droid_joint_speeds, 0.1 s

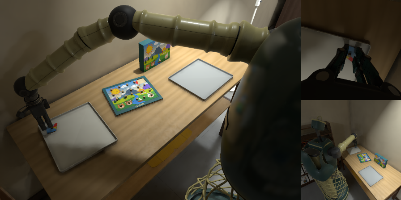R joints 97 2 34 50 -42 -57 -22, 968 -45 58, -1 0 -100, 77 -64 0, 22. Torso joints 704. Base. Camera 307 462 859, 19 -69 -69, -96 -27 0

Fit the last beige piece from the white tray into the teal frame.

[-0.07, -0.01, -0.02, -0.04, 0.00, 0.04, -0.02, 0.80, -0.001, 0.000, 0.000, 0.00]
